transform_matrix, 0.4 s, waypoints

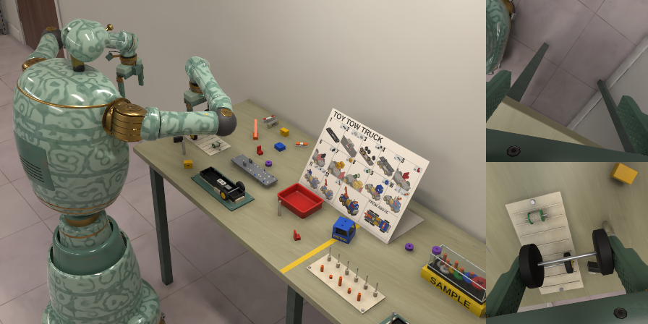R 495 -135 160, 2 0 -100, -98 18 -2, 78. L 479 244 151, 0 0 -100, 98 19 0, 110. Base. Camera -928 -1592 1410, 61 54 -58, 66 -75 0
right matrix: -0.180 -0.984 0.015 0.495 -0.984 0.180 -0.003 -0.135 0.000 -0.015 -1.000 0.160; gripper: 0.078
left matrix: -0.191 0.982 -0.003 0.479 0.982 0.191 0.001 0.244 0.002 -0.003 -1.000 0.151; gripper: 0.110
base: 0.000 0.000 0.000

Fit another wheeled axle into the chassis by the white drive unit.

right matrix: -0.180 -0.984 0.009 0.415 -0.984 0.180 0.004 -0.265 -0.005 -0.008 -1.000 0.138
left matrix: -0.191 0.982 -0.002 0.479 0.982 0.191 0.002 0.243 0.003 -0.002 -1.000 0.151
